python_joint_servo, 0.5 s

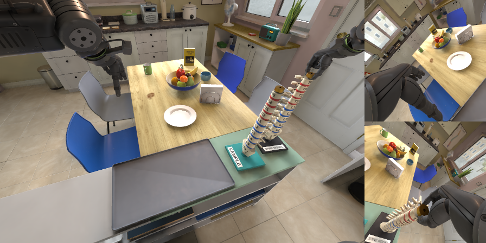R joints 113 67 -97 57 90 -70 1, 577 -567 410, 0 1 -100, 98 -19 0, 12, tips 9 23 105, 15 57 106, 6 38 58, -9 35 52, -18 34 48. L joints 132 35 -115 101 90 -67 65, 556 119 435, 0 0 -100, -100 0 0, 81, tips 13 10 103, 18 -89 104, 3 -90 105, -11 -90 102, -24 -88 86. Torso joints 738. Base. Head -8 44. Camera 135 -13 662, 71 -10 -70, -14 -99 0
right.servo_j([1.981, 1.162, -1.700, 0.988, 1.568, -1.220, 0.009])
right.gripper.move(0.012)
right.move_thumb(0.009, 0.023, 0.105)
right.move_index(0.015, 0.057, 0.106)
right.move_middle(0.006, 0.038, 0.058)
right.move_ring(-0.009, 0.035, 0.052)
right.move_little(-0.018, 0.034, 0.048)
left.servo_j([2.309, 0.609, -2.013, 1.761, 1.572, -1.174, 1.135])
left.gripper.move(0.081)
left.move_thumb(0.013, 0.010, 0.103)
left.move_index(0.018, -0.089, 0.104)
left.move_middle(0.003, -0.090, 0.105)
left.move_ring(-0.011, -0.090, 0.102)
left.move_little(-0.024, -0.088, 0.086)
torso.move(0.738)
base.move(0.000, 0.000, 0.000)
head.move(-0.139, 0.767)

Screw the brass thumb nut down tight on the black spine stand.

right.servo_j([1.981, 1.162, -1.700, 0.989, 1.568, -1.220, 0.011])
right.gripper.move(0.018)
right.move_thumb(0.008, 0.019, 0.104)
right.move_index(0.016, 0.061, 0.105)
right.move_little(-0.017, 0.034, 0.048)
head.move(-0.141, 0.767)
